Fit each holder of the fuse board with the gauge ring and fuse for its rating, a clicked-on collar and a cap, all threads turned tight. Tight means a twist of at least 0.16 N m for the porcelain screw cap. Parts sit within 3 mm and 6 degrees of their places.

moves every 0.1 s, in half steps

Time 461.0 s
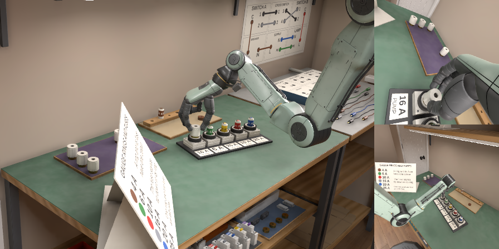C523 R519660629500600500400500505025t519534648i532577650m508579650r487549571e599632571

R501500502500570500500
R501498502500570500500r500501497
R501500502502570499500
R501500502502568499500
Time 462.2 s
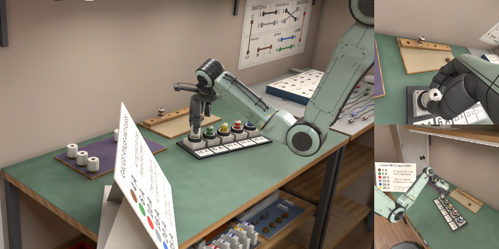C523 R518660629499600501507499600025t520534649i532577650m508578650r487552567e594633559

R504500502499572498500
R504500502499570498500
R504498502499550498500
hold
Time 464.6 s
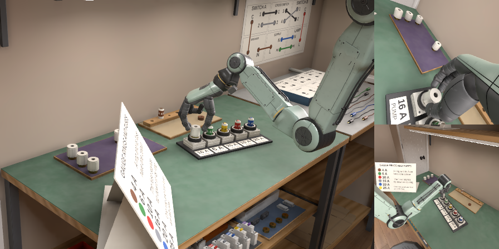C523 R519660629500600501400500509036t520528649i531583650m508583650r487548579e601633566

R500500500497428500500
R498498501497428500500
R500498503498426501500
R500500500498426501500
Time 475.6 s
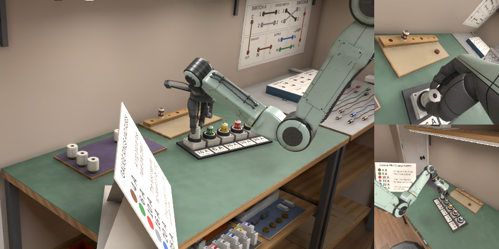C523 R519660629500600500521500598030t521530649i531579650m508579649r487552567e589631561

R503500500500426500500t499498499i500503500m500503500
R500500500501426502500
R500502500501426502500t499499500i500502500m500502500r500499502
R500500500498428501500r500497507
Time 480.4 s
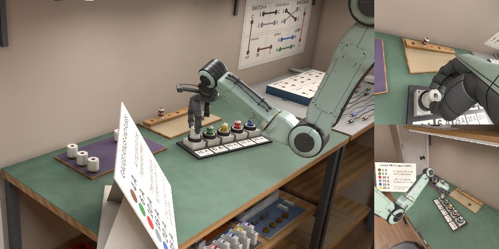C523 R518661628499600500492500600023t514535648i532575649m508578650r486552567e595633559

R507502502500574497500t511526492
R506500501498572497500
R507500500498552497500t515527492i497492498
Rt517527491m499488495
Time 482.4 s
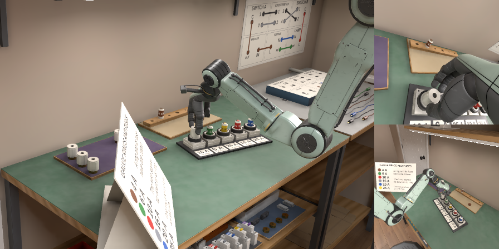C523 R519661629500600501484499599037t518528649i530584650m508584649r487549578e598634558

Rm500500501r500499502
Rt501501500i500501500
Rt501504500i500497500m500497500
Rt501505500i500496500m500495500
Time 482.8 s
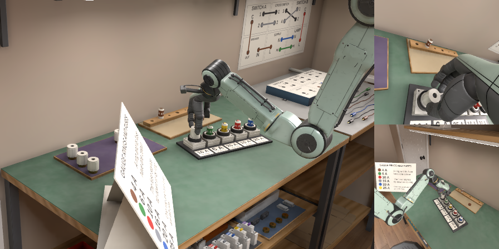C523 R519661629500600501484499599033t519531649i531583650m508582650r487548580e598634558

Rt500505500m500495500
Rt500499500i500496500m500495500
R501500502500502500500i500496500m500495500
R501500502500504500500i500496500m500499500
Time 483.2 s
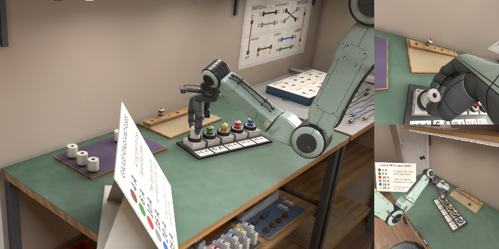C523 R519661629500600501485499599028t519530649i531579650m508577650r487548580e598634558

R500500500499512498500t501509498i499498499m500498498r500500499
R499500498499522498500t502521495i499495498m500494497r500500497
R499500498500538500500t502526493i498491497m500490496r500500496
R500500500500556500500t503520495i499492498m500491497
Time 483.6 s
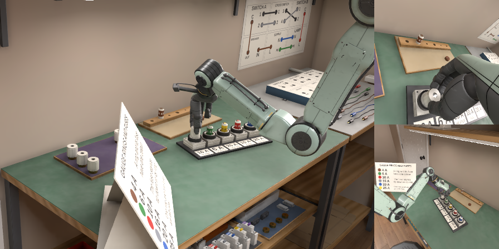C523 R519661629500600500508500600024t516534648i531578649m508577650r487548576e594633560

R501500502500568500500t505522494i498490498m499489496r500500497
R504500502500570500500t509524493i498490497m499486495r500500497
R501500502500548500500t511526492i498489497m499487495r500500497
R498500501500520497500i498489496m500490495r500501497
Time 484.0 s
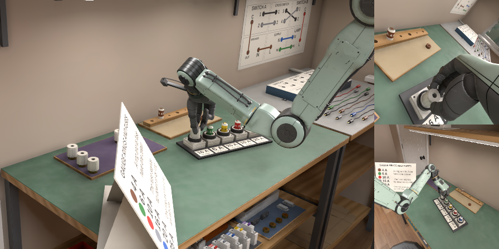C523 R519661629500600500547500588021t511535648i532576649m508575649r487548573e583629563

Rt515526492r500501497
Rr500501497
Rt515523493i497490497m499490496r500501497
Rt507510498i499495499m499495499r500500499
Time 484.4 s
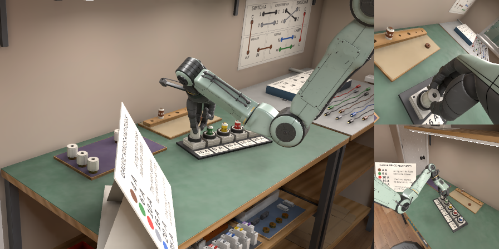C523 R519661629501600500547499588022t512535647i532577649m508575649r487550569e582629564

Rt499500500i500499500m500499500r500499502
Rt500499500i500501500m501500500
Rm500501500r500500502
Rt501500500i500501500
Rt501499500i500502500m500502500
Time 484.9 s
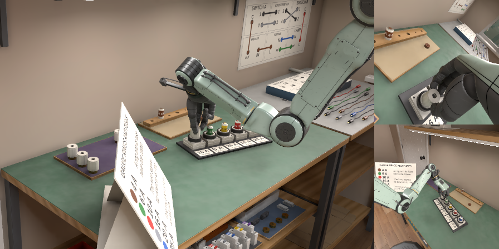C523 R519661629501600500548499588026t510533648i532578649m508577649r487549571e582629564

Rt503495500i500506500m500506500r500500501
Rt507493501i499507500m500507500r500499504
Rt509494501i499504500m500506500r500499506
Rt506498500r500500506
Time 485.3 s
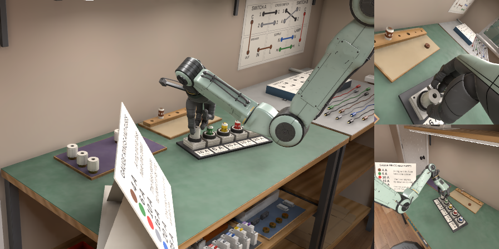C523 R519661629501600500548499588039t518526648i531585650m508584649r487548576e582629564

Rt502501500r500500504
Rt500501500
R500488500498496501500r500500501
R500472500498492501500t501500500
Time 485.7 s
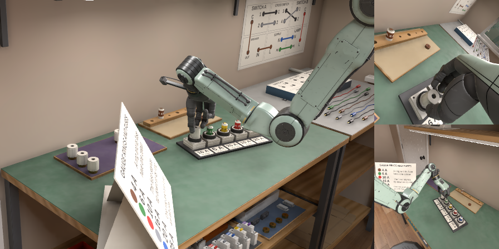C523 R519659629500600500546500589038t519527648i531585649m508585649r487548579e582629564

R500470500500492500500
R497476500500492500500
R477480499500484500500
R453482497500474500500
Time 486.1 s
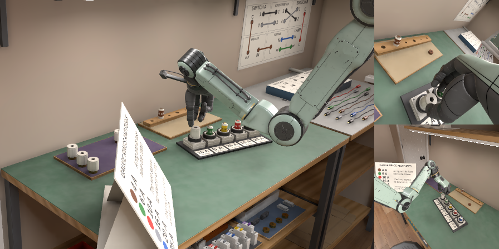C523 R515653629500600500536500593038t520527648i531585649m508585649r487548579e581628564

R435486496500468500500
R426492495500466500500
R422494495501466502500
R419496495501466502500
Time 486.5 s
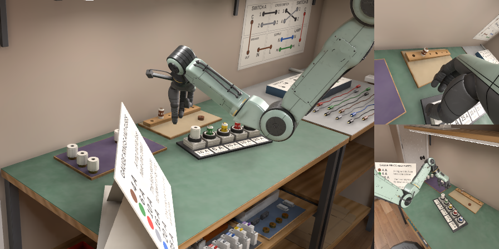C523 R499652628501600500511500599038t520527648i531585649m508585649r487548579e575625565

R416498494500466500500
R414500494498464501500
R415500496500464503500
R415500496500466503500
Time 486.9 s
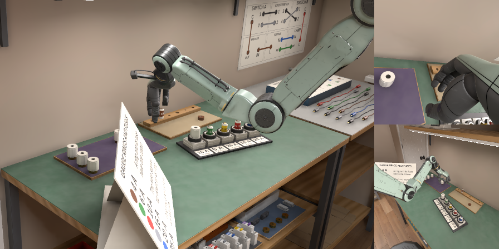C523 R480652626501600500484500599038t520527648i531585649m508585649r487548579e566620567

R416500494500466503500
R415500496501464502500
R415504496501464502500
R416508494500466503500
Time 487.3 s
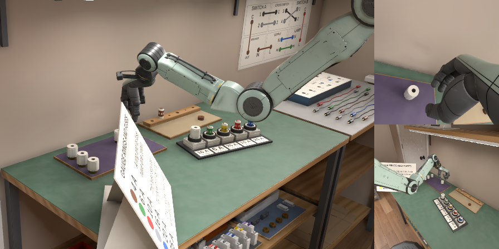C523 R461652625502600500458501591038t520527648i531584649m508585649r487548579e557613570

R436516495500474503500
R460522497501484504500
R483520497500492503500
R497508500500498503500
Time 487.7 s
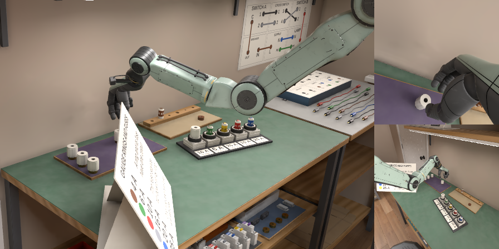C523 R453656625501600500448500586038t520527648i531584649m508585649r487548579e552609571

hold
hold
R497516500
R494532499
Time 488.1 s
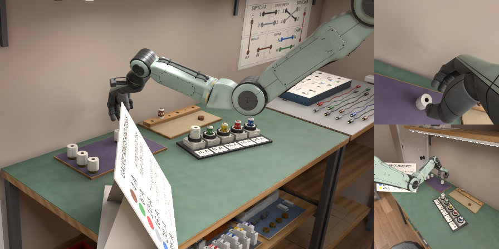C523 R453658625500600500449500586038t520527648i531584649m508585649r487548579e553610571

R494544499
R497546500
R502536499
R502522499
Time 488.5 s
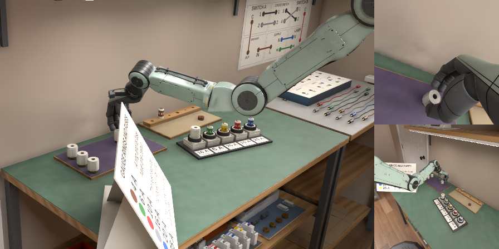C523 R453667625500600500449500586038t520527648i531584649m508585649r487548579e553610571

R500510500
hold
R501500502
hold
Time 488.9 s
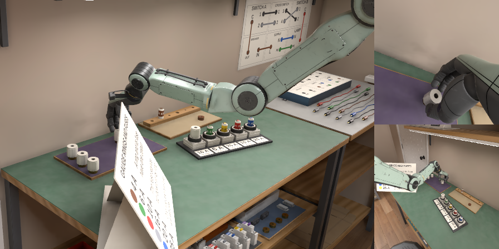C523 R453668625500600500449500586038t520527648i531584649m508585649r487548579e553610571

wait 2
Rt500503500i500498500m500497500
Rt500504500i500496500m500496500
Rm500496500
Rt500503500i500496500m500496500
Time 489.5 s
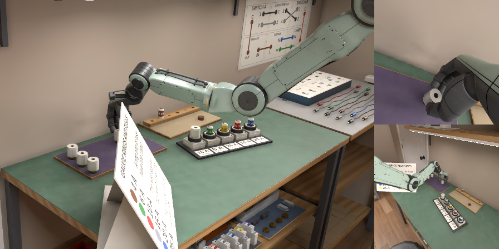C523 R453668625500600500449500586032t520530648i531581650m508581649r487548579e553610571

Rt500503500i500496500m500496500
Rt500503500m500496500
Rt500498500i500496500m500501500
Rt500503500i499500500m500499500
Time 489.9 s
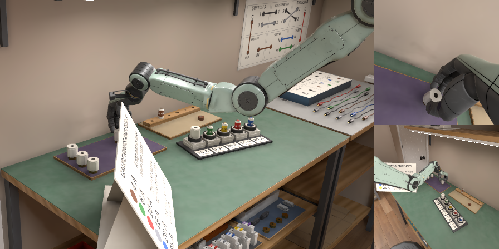C523 R453668625500600500449500586028t520531649i531578650m508578650r487548579e553610571

Rt500511498i499497499m500496498r500500498
Rt501515497i499496499m500493498r500500496
Rt501511497m500495498
Rt501511497i499495499m500494498r500500496
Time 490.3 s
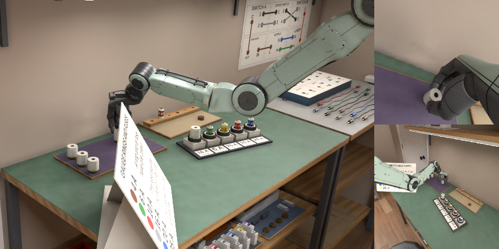C523 R453668625500600500449500586026t520534648i531578650m508578650r487548576e553610571

Ri499494498r500500497
Rt501513497i499493498m499492498r500500497
R500494500r500501497
R500486500
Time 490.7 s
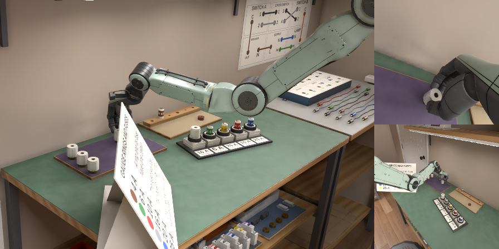C523 R453668625500600500449500586025t520533648i530578650m508578650r487549572e553610571

R502474499500498500500r500501497
R506458501
R518444504500492500500r500501497
R535436507500482500500
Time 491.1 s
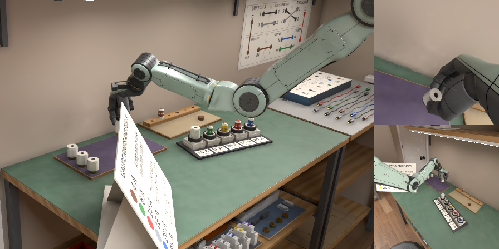C523 R454659625499600500446499584025t520533648i530577650m507577650r487550569e555611571

R550438508499474498500t500516496i499492498m500492497r500502498
R568450512499466498500t500518495m500491496
R582464514500460500500i499491498
R593478516499454498500t501518495
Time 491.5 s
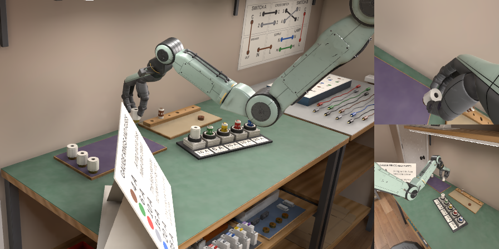C523 R469647627499600501427499568025t520533648i531577650m508577650r487552567e567619573

R599488516499448498500
R605496517499446498500
R606500519499448498500
R605500517497448500500
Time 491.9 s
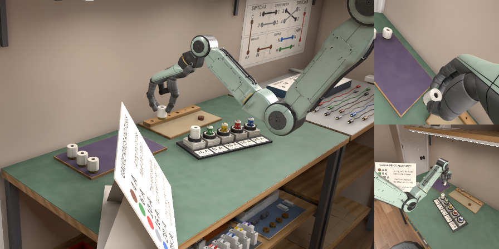C523 R491645631499600501406499535024t520533648i531577650m508577650r487552567e582626576

R605502517497448500500
R605502517499448498500
R605502517498446497500
R603504519498446497500
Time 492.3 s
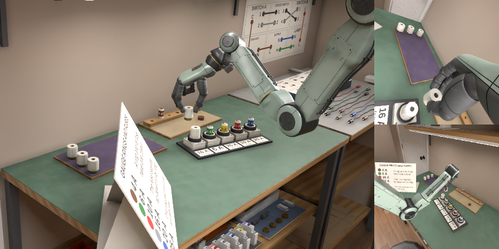C523 R514646634499600501400499495024t520533648i531577650m508577650r487552567e592627580

R596508519499446498500
R572514514499452498500
R546520508498460497500
R521516505498476497500
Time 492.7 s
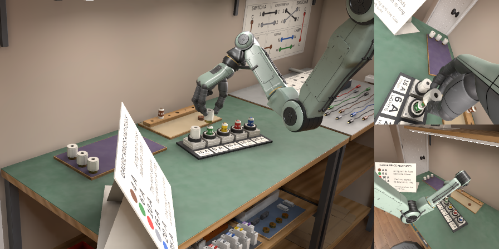C523 R531648637499600500408499460024t520533648i531577650m508577650r487552567e595626586

R504506502499492498500
hold
R502500499
hold
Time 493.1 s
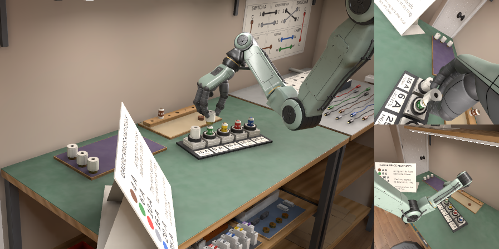C523 R531649637500600500410500456024t520533648i531577650m508577650r487552567e595626586

hold
R503514500500498500500
R506528501500496500500
R506536501500492500500
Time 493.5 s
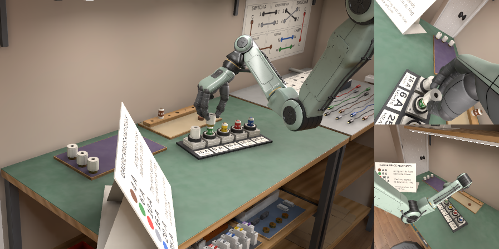C523 R532653637500600500411500455024t520533648i531577650m508577650r487552567e596626586

R501538502500488500500
R500532500
R500520500
R500510500
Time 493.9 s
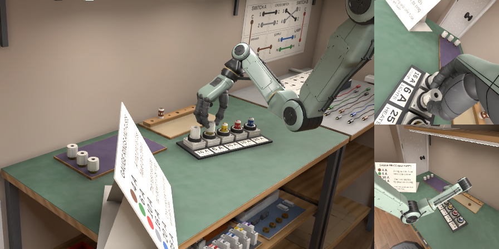C523 R532659638500600500413499450024t520533648i531577650m508577649r487552567e596626585

hold
hold
R500504500500514500500
R500504500500532500500
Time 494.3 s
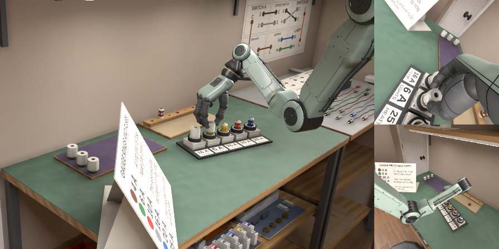C523 R532659638500600500413499451024t520533648i531577650m508577649r487552567e597627584

R502504499500552500500
R500504500502566499500
R500504500502570499500
R500504500500572500500
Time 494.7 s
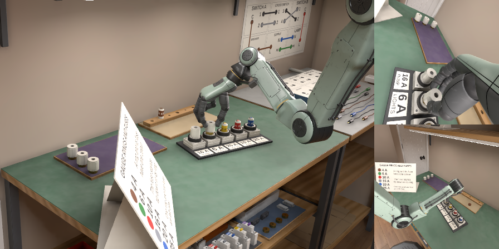C523 R532659637500600500400500497024t519534648i531577650m508577649r487552567e602632574

R500504500500572500500
R500504500500570500500
R500504500502570499500
R500504500502568499500
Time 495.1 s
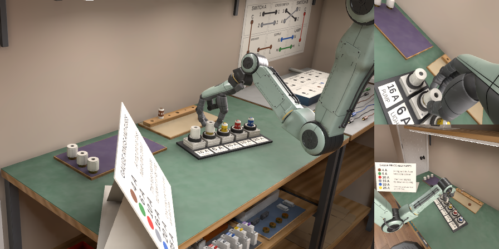C523 R532659637500600499410500543024t519534648i531577650m508577649r487552567e606635562

R500504500500568500500
R501504502500568500500
R501504502502568499500
R500504500502568499500
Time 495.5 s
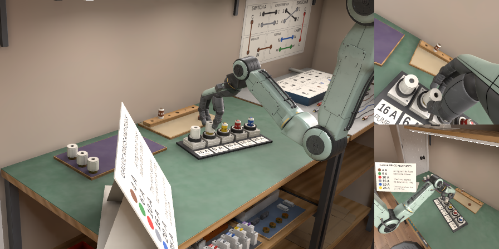C523 R532659637500600500448500586024t520533648i531577650m508577649r487552567e607635558

R500504500502570499500
R501504502500570500500
R501504502500570500500
R500504500500572497500
